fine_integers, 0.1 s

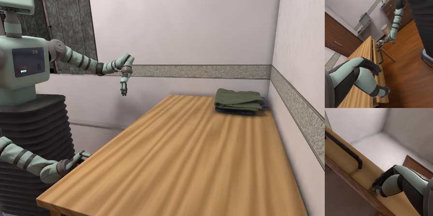R 537 -227 697, 94 13 -31, 31 4 95, 0, tips 12 35 103, 18 42 105, 4 40 103. L 496 225 875, 1 -1 -100, -18 98 -1, 44, tips 12 -11 104, 17 -68 105, 3 -67 105. Base. Camera 971 -878 1160, -21 93 -31, 98 21 -4
53698,-22657,69673,13581,15502,11265,0,1232,3483,10345,1833,4213,10496,353,3961,10251,49554,22475,87501,-2774,31245,-181,4403,1211,-1090,10427,1746,-6777,10518,344,-6729,10535,0,0,0

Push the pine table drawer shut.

55482,-22987,69626,13694,15364,11141,0,1250,3773,10249,1794,4108,10499,298,4309,10442,49595,22487,87487,-2773,31248,-181,4428,1225,-1118,10427,1742,-6744,10519,349,-6696,10532,-14,1,1
